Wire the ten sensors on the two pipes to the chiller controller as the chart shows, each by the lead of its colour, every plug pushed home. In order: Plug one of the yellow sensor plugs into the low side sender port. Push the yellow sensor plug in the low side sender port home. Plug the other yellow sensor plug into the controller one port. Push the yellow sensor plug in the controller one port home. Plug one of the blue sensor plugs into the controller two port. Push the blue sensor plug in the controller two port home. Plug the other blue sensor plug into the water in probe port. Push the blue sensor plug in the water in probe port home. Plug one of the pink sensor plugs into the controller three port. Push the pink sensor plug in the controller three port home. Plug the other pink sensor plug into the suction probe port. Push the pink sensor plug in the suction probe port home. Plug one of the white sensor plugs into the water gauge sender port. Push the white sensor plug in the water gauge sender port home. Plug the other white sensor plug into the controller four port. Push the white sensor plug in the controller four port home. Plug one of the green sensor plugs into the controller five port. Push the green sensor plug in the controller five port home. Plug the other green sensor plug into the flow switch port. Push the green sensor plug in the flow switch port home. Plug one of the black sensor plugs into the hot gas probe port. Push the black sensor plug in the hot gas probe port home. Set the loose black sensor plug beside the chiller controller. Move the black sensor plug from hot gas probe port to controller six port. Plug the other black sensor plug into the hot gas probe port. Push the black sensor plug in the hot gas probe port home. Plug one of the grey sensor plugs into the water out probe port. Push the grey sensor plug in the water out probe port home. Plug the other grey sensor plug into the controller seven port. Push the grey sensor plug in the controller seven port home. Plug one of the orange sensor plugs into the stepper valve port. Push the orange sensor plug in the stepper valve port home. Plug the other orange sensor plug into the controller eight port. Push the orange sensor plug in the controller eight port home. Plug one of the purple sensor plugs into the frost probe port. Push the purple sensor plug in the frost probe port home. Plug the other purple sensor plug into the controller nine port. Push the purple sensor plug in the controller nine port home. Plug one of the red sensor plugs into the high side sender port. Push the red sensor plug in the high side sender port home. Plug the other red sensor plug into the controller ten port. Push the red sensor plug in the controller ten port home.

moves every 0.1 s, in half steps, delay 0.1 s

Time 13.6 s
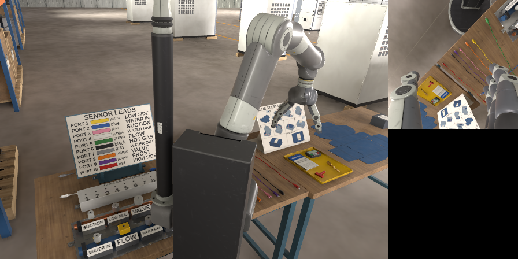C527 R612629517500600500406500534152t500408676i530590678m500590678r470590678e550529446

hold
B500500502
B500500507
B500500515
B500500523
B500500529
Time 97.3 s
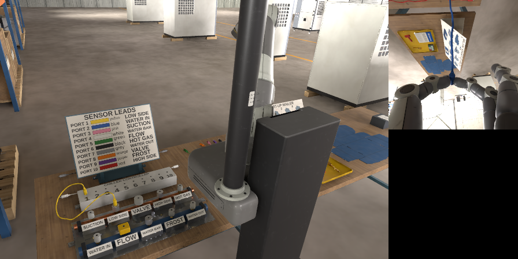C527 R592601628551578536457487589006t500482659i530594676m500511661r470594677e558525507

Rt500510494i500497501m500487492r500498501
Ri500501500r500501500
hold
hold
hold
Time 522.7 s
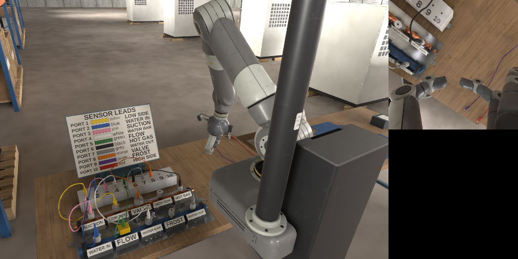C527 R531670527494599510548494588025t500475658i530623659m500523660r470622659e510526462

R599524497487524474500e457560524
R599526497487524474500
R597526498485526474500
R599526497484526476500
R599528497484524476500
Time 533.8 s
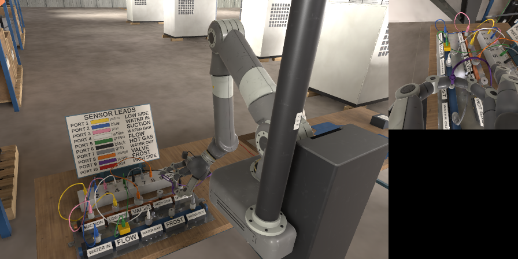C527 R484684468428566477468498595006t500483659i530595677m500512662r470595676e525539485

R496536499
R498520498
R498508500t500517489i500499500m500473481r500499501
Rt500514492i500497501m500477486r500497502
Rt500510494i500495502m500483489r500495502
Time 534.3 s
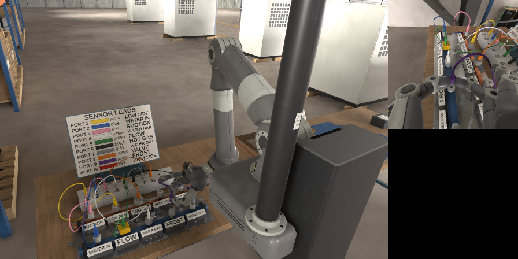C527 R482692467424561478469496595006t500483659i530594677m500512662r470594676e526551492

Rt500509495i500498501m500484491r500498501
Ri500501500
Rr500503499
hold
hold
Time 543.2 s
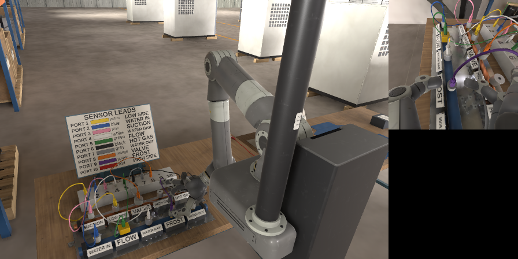C527 R481703467425562478469496595045t500464658i530624657m500533660r470624657e525562495

R537464512499500494500
R543454513498500490500
R543450513497500484500
R539450512496500476500
R532452507495498468500
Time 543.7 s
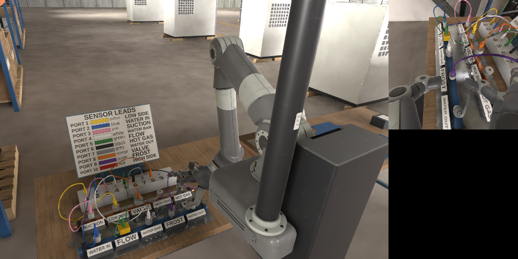C527 R492692471432569478469500595045t500464658i530624657m500533660r470624657e527543487

R523456502494496466500
R516458501494496465500
R514456500494496465500
R511454496496494464500
R511456494496492464500
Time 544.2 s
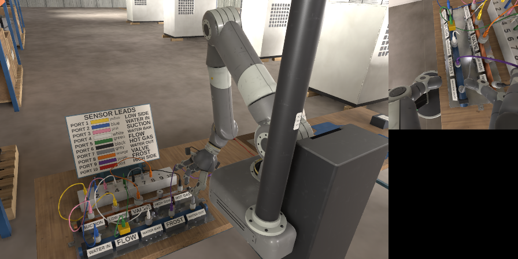C527 R499680471454585473469514594045t500464658i530624657m500533660r470624657e519526470

R511458492494492465500
R512458490494492466500
R514460487497492470500
R517462483498492476500
R517470483497494482500
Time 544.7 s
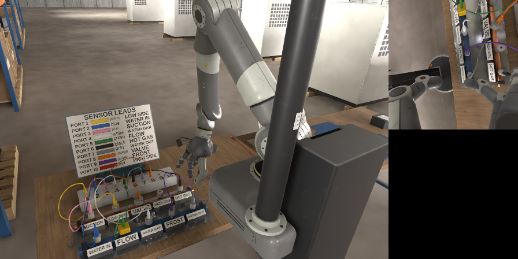C527 R504667468486593467470528591045t500464658i530624657m500533660r470624657e512514445

R514480487
R509490494497498494500
R504496497
hold
hold
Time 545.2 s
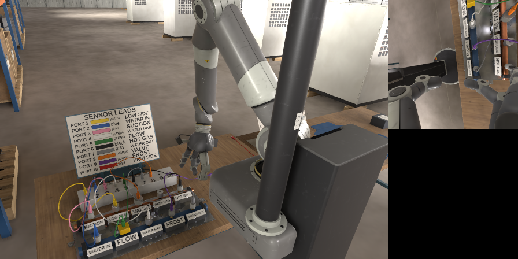C527 R507663465493593465471531590045t500464658i530624657m500533660r470624657e513512442

hold
R502500512502498500500t500502500m500496500
R507498527504498497500t500510500m500495500
R512496549507498493500
R516496568510494490500t500505500m500495500e482512501
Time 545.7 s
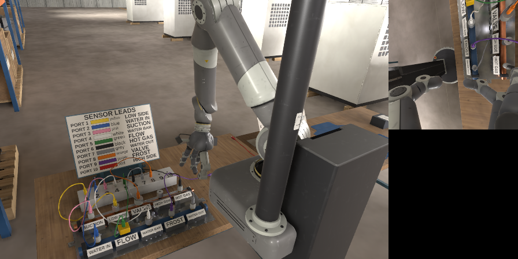C527 R508663469495594467470530590037t500469658i530624657m500529660r470624657e512513443

R519494586514492487500t500503500m500495500e476516502
R520494596518492485500e472520503
R521494600519492483500t500502500
R523496602521492482500t500501499i500499501m500496499r500499501
R523498602521492482500t500501500i500501500m500499501r500501500
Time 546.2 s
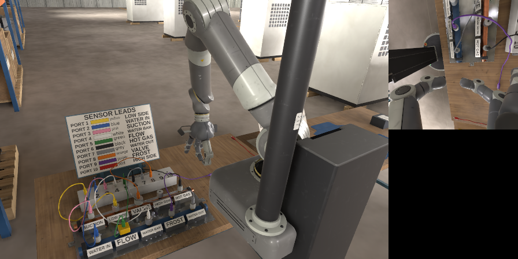C527 R513662492508598479467522592028t500473658i530624657m500524660r470624657e506518444

R523500602521492482500t500501499i500499501m500495499r500499501
R521506602521492482500t500501500i500500499m500501500r500500499
R521512600521494482500m500501500
R523522598521494482500i500504496r500504497
R522534592521494482500i500503497
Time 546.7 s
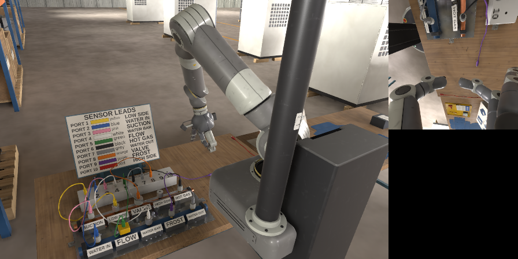C527 R520663524527596501464509593025t500475658i530620661m500522659r470620661e495532451

R518552584524494484500i500503497r500505496e451582521
R516566572524494484500i500503497r500501499
R512580561524496484500i500503497
R511590551524496484500i500503497
R511598541524496484500r500502498
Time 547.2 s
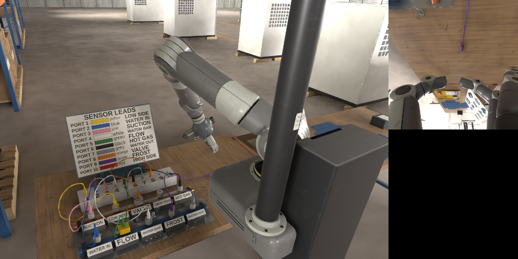C527 R525678544540590518461499592025t500475658i530619662m500523660r470623658e485552457

R508598533522498486500i500503497
R504588526518498489500i500503497
R505576519515498491500
R504554511509498494500i500505496
R503532506
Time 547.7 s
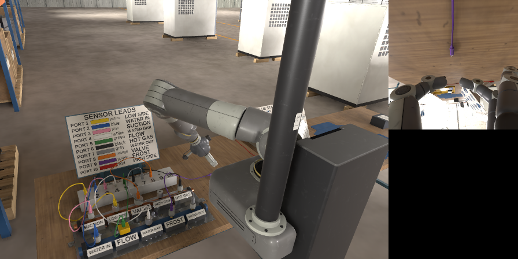C527 R527702553551580533459489590025t500475658i530616665m500523660r470622659e476584456

R500514502
Ri500505496
Ri500504496
hold
R502500500502500500500i500504496
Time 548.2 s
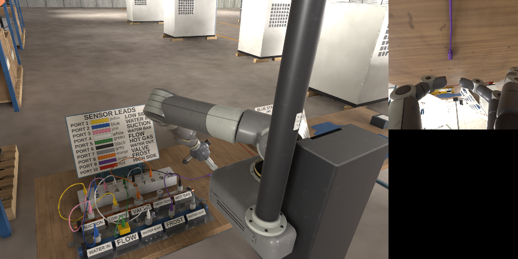C527 R527706554551579534458488590025t500475658i530621660m500523660r470622659e475589456

hold
hold
R500500500
R500502500
R500510502
R502520502i500505496
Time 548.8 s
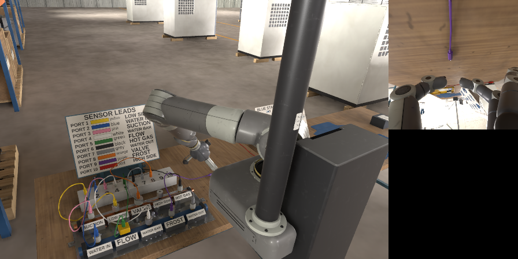C527 R528707554552578535458487590025t500475658i530621660m500523660r470622659e475589456

R502536502
R500550502i500503497
R502556502
R502554502
R500544500500500502500
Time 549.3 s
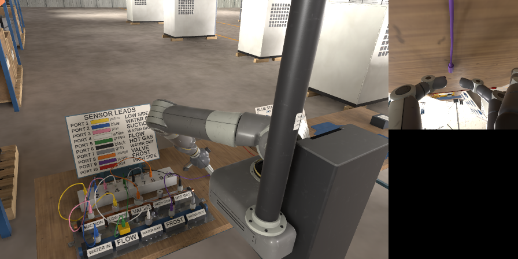C527 R528719555552578535458487590025t500475658i530625657m500523660r470622659e477598458

R500530500
R500516500
R500508500
hold
Rt500499501
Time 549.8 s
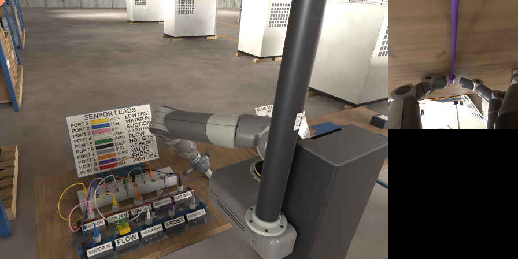C527 R528725555551578535459487590024t500475657i530625657m500523660r470622659e478604459

R498504500
hold
hold
Rt500504501m500495500r500502498
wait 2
R500504500t500503500m500495500
Rt500503501
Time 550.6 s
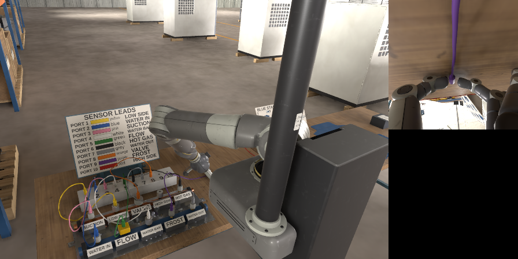C527 R528725555551579535459487590017t500478657i530625657m500519660r470622660e478604459

Rm500495501
Rt500503501m500495501
Rt500503500m500495500
Rt500504500m500494499
Rt500502499i500499501m500495497
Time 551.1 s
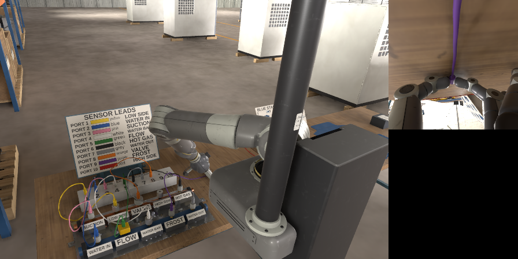C527 R528725555551579535459487590008t500481658i530625657m500513661r470622660e478604459

Rt500507496i500494505m500485491r500499500
Rt500513492i500493506m500477484r500496503
Rt500515491i500493506m500475482r500493506
Rt500517490i500492506m500473481r500494504
Ri500492506r500496503
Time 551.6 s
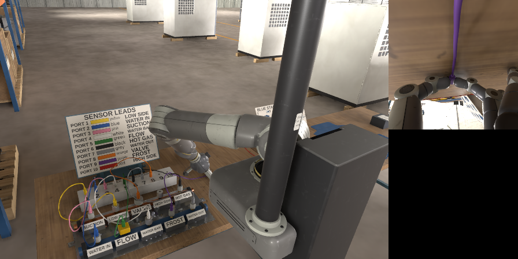C527 R528725555551579535459487590006t500482657i530619662m500512660r470614666e478604459

R500500500i500492506r500496503
R500496500i500492506r500494504
R502492500i500492505r500497502
R502484500i500492505
R500478500i500492505r500499500e495490493
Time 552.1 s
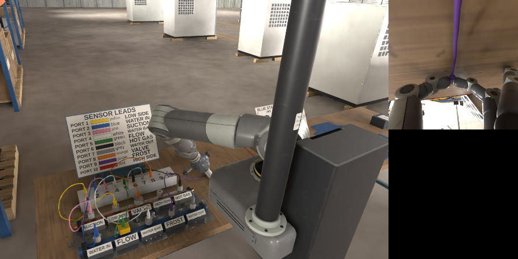C527 R528724555551579535459486590006t500482658i530612667m500512661r470607671e478603459

R498472500t500515491i500492505m500475483r500498501e492488489
R500470500t500512493i500492505m500479487r500496502e495478497
R500472500t500509495i500491504m500485491r500493504
R502480500t500508496i500494503m500486492r500494503
R502490500i500496502
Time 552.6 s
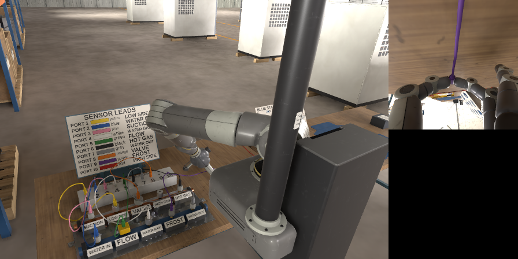C527 R528717555551579535459487590006t500482658i530600674m500512661r470604673e477598457

Ri500496501r500498501
Ri500498501r500497501
hold
hold
R496488499r500497501
R492472499498500502500
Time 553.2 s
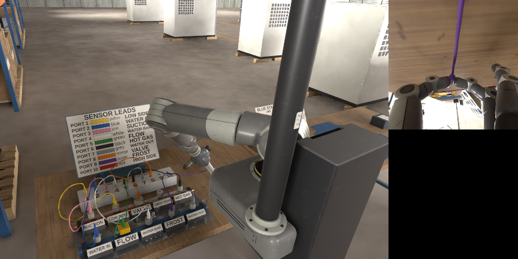C527 R528715555551578535459487590006t500482658i530595677m500511661r470596676e476597457

R486448498497500507500
R483428497494500511500t500509495m500485491
R477412496491500516500
R475400496487502520500t500511494m500483489
R471394497488502522500t500512493m500480487
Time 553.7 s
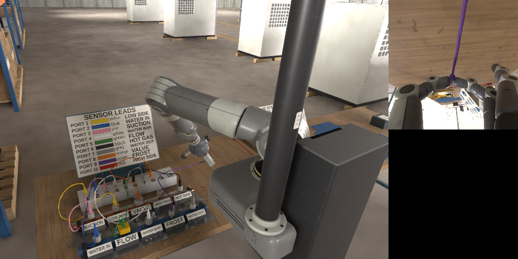C527 R523697554543585531460487591006t500482658i530595677m500511661r470594676e480569460

R471396497488500522500t500514492m500478485
R468398493486502523500t500515491m500475483e555392503
R464398492486502523500t500517489m500473480e556404497
R460400491486502525500e556412493
R457402487486502525500
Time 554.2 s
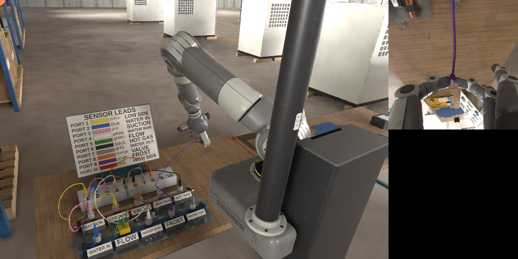C527 R514671552525594522462489592006t500482658i530595677m500511661r470594676e492544460

R449410484486500523500
R442416480486500523500
R432424473486502525500
R426432468488502524500
R421444465488502524500
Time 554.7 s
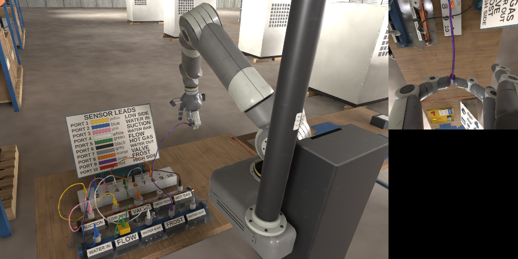C527 R498647546503599510465491593006t500482658i530595677m500511661r470594676e505525456

R414452462486502525500
R412460462488502524500e512482488
R410466459488502526500e508486488
R409474455488500526500e507490493
R410484459488500526500
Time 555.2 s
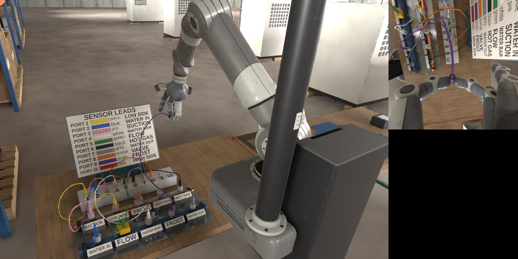C527 R474634535480598500468494595006t500482658i530595677m500511661r470594676e510518451

R419504467488502526500
R433528475488502526500
R460554491488502526500
R487576506490504526500
R514592520490504526500
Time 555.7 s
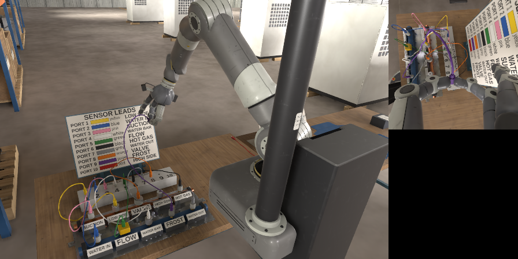C527 R453640527455589489470497595006t500482658i530595677m500511661r470594676e511523460

R531600527490504526500e521562588
R535604528491504528500e526574593
R530606523491504528500
R523610518490504526500
R517612515492504526500
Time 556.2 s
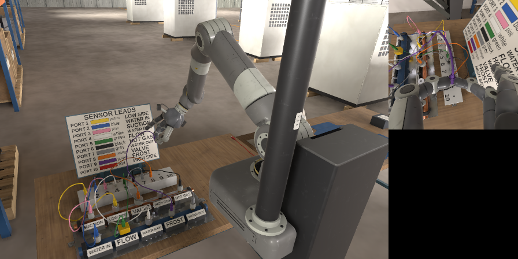C527 R459664533437576483473499596006t500482658i530595677m500511661r470594676e516539479

R510608510494504523500
R507600507495504519500
R505584505496502513500e516588536
R503564504497502509500
R500542500t500516490i500499500m500475483
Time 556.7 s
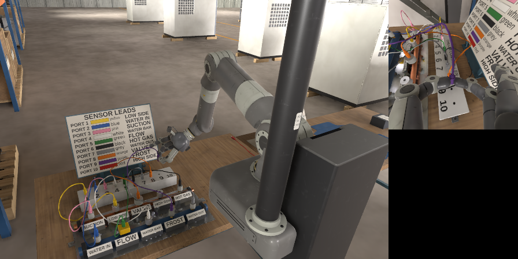C527 R461691536423561480475500597006t500482658i530595677m500511661r470594676e524566496

R502524500t500514491m500478485r500499500
R502510500t500512492i500499500m500480487
Rt500509494i500498501m500485491r500497501
Rt500508495i500499500m500487492r500499501
Rr500501500
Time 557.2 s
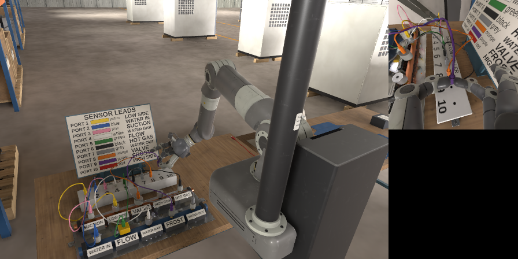C527 R461697536422560480475500597006t500482658i530593677m500511661r470593677e525572498

Ri500501499
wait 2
R506504501498500502500
R511510502497500507500
R514518502498500511500
R514524502498500511500
